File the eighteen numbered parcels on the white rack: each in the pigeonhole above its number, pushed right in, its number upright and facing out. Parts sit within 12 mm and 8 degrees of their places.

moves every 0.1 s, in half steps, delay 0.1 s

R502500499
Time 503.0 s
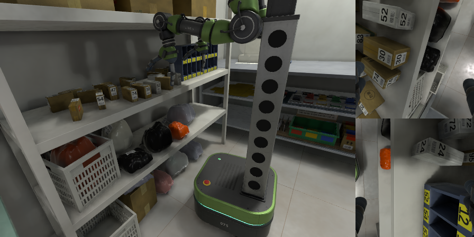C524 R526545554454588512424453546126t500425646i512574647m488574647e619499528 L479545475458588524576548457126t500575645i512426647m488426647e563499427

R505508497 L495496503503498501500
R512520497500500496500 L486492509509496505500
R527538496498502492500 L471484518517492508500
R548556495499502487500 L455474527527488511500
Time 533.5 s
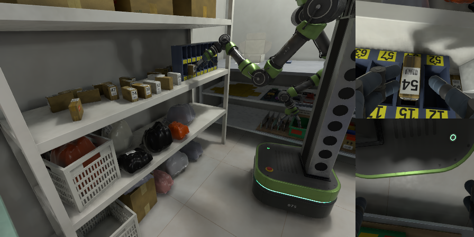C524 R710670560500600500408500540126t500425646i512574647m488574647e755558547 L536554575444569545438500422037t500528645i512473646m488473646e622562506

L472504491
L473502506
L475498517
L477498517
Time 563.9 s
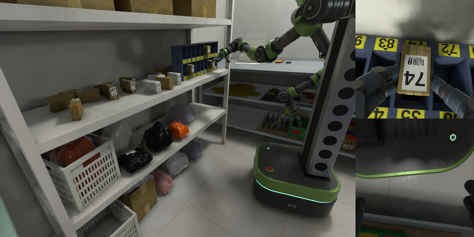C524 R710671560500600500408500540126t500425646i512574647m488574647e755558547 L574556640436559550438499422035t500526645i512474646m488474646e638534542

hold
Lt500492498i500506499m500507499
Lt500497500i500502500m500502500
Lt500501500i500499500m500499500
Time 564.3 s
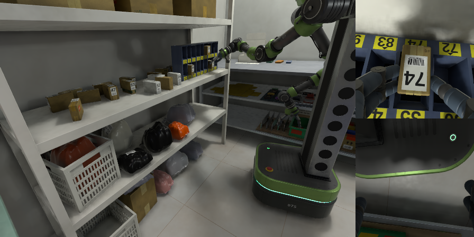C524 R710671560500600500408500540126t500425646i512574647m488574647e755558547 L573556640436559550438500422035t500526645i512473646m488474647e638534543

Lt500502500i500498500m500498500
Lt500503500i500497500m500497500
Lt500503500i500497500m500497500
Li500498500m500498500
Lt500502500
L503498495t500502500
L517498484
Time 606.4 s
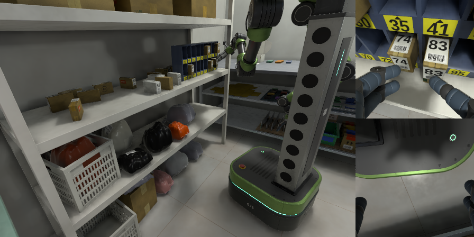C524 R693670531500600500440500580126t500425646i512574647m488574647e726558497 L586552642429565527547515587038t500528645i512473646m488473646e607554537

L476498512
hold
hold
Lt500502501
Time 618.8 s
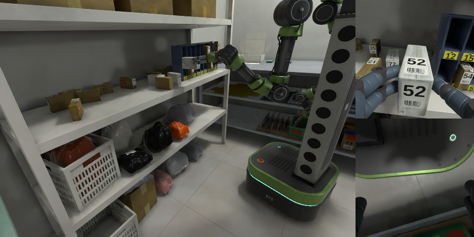C524 R731670544500600500441500581126t500425646i512574647m488574647e764558509 L530537532420518558559500581035t500527645i512474646m488474646e633578488

L545578607497506497500
L531568598499506499500
L515548577
L505532554
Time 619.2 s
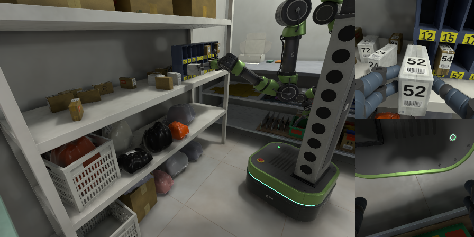C524 R731670544500600500441500581126t500425646i512574647m488574647e764558509 L539551551423521560561500579035t500527645i512474646m488474646e645578486

L500516530
hold
hold
hold
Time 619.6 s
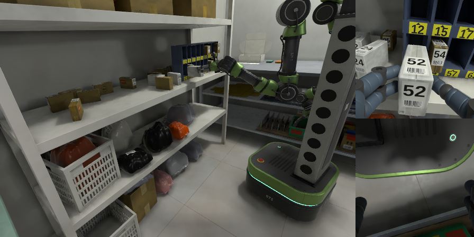C524 R731670544500600500441500581126t500425646i512574647m488574647e764558509 L539554557423521560562500579035t500527645i512474646m488474646e645578485

L490498509
L478498517
L467498526500498500500
L463498528
L463500530
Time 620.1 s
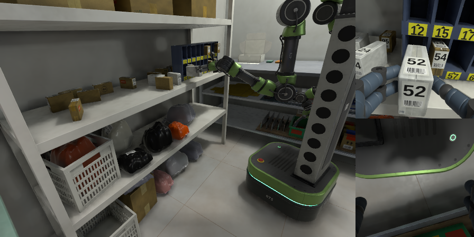C524 R731670544500600500441500581126t500425646i512574647m488574647e764558509 L536554559423521560562500579035t500527645i512474646m488474646e642578486

L461500532
L459502532
L459504532500500503500
L457506533
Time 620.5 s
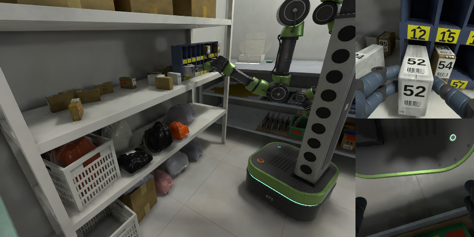C524 R731670544500600500441500581126t500425646i512574647m488574647e764558509 L529554564423521560561500579035t500527645i512474646m488474646e634578489

L457508533
L462506529
L469506522
L481504514
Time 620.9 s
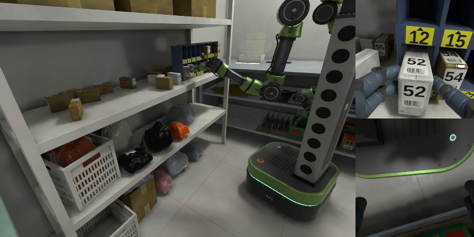C524 R731670544500600500441500581126t500425646i512574647m488574647e764558509 L522556570423520560561501579035t500527645i512474646m488474646e627578492

hold
hold
hold
Lt500494499i500506499m500506499
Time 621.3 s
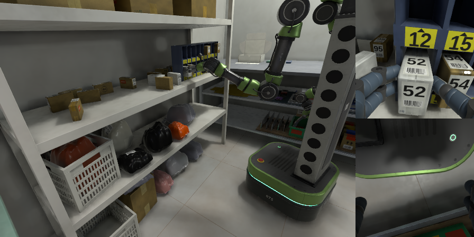C524 R731670544500600500441500581126t500425646i512574647m488574647e764558509 L519556571423520560561501579036t500527645i512474646m488474646e625578493

Lt500498500i500502500m500502500
Lt500501500i500499500m500499500
Lt500502500i500498500m500498500
Lt500503500i500497500m500497500
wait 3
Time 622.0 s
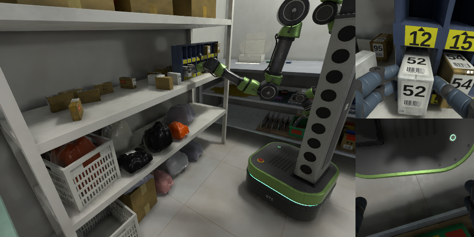C524 R731670544500600500441500581126t500425646i512574647m488574647e764558509 L519556572423520560561501579041t500529645i512472647m488472646e625578493

hold
L510498494
L519498486
L531500475
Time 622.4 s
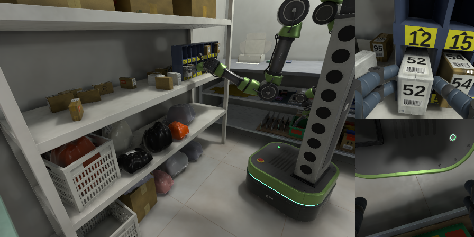C524 R731670544500600500441500581126t500425646i512574647m488574647e764558509 L520556571423520560561501579042t500530645i512471647m488471646e625578493

L537500470i500499500
L536500471m500499500
L530500479t500501500
L524504497500502500500i500499500
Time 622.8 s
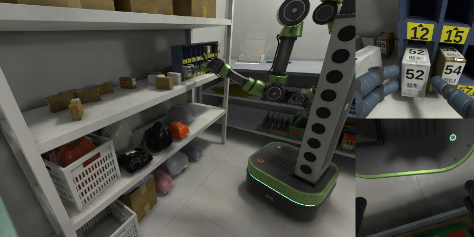C524 R731670544500600500441500581126t500425646i512574647m488574647e764558509 L525556567423520560561501579042t500530645i512470647m488471646e631578490

L523512514500504500500m500499500
L524516527500506500500
L521516530500506500500t500501501
L507510529
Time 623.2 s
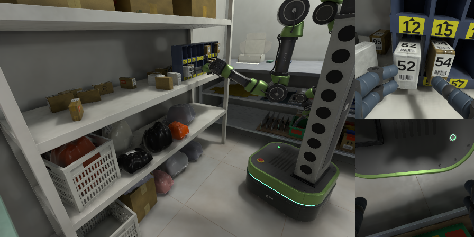C524 R731670544500600500441500581126t500425646i512574647m488574647e764558509 L529558569424520562563501578044t500531645i512470647m488470646e634578489

L491506526
L480502526
L477500523
hold
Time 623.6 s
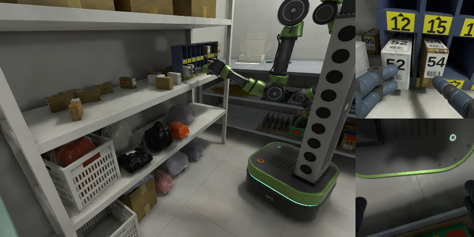C524 R731670544500600500441500581126t500425646i512574647m488574647e764558509 L529559573425520563564501577045t500532646i512470647m488470646e632578490

L493498507
hold
hold
L509498495t500508500i500489501m500491501
L518498484499500499500t500509499i500486500m500490500
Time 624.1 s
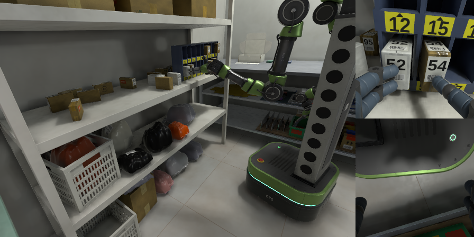C524 R731670544500600500441500581126t500425646i512574647m488574647e764558509 L527559574425520562564501577045t500532646i512470646m488470646e630578491

L522496470499496496500t500508500i500486500m500492500
L515492460500490494500i500495500
L500486446501480489500i500501500
L483478432501470486500
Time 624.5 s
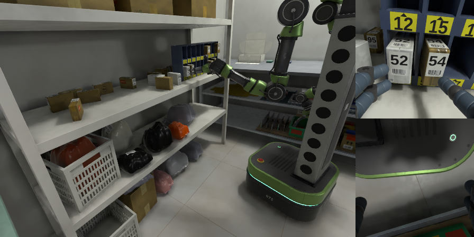C524 R731670544500600500441500581126t500425646i512574647m488574647e764558509 L530559571424522561562500578064t500540646i512457647m488461647e634578489

L457468418501460483500
L436462410500452482500
L413458411501448480500
L401456419501446480500
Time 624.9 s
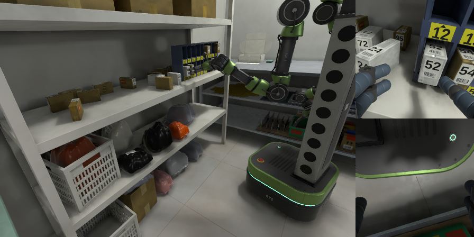C524 R731670544500600500441500581126t500425646i512574647m488574647e764558509 L525555560417528548548495587064t500541646i512460647m488461647e634578489

L395458433502446482500
L398460443504450483500
L409466455504456486500
L426470465502464490500
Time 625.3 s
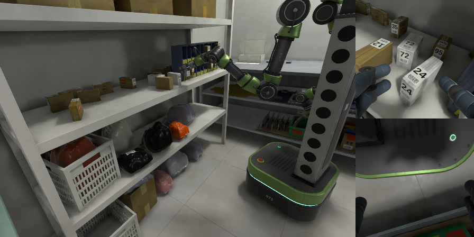C524 R731670544500600500441500581126t500425646i512574647m488574647e764558509 L507548545410539518516490598064t500541646i512460647m488461647e621577494

L445478474502474493500
L464484484502482496500
L481490490500490497500
hold
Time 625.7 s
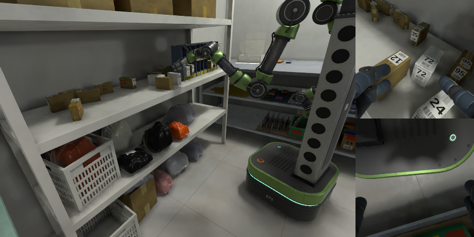C524 R731670544500600500441500581126t500425646i512574647m488574647e764558509 L495544539410544503498488599064t500541646i512460647m488461647e610575497

L499498499500498500500
L501498499
hold
hold
B501502500
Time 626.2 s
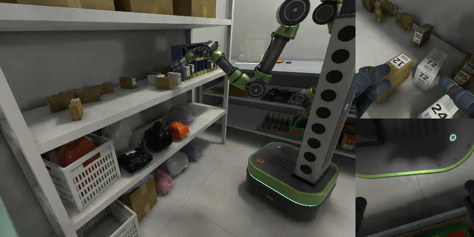C524 R731670544500600500441500581126t500425646i512574647m488574647e764558509 L494544539410544501495488599064t500541646i512460647m488461647e609574498

B504509500
B509519501
B514529501
B519539502
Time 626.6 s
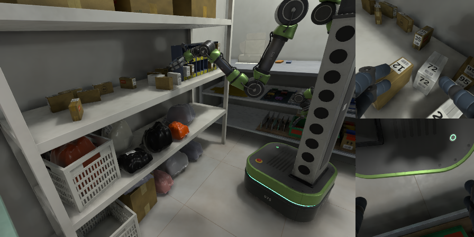C524 R727671543499600500441500581126t500425646i512574647m488574647e760558509 L490543537410543501495488599064t500541646i512460647m488461647e606574497

B522547502
B525554502
B528558502
B530562502
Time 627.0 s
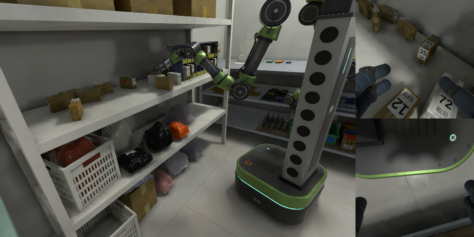C524 R705670539500600500440500580126t500425646i512574647m488574647e740558505 L468543532410544500494488599064t500541646i512460647m488461647e586574493

B530564502
B530565502
B530563503
B529560503
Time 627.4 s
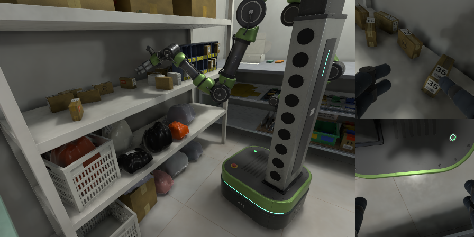C524 R676670533500600500440500580126t500425646i512574647m488574647e712558500 L439544525410544500494488599064t500541646i512460647m488461647e558574487

B526555502
B523549501
L506496500 B519541501
B515532502
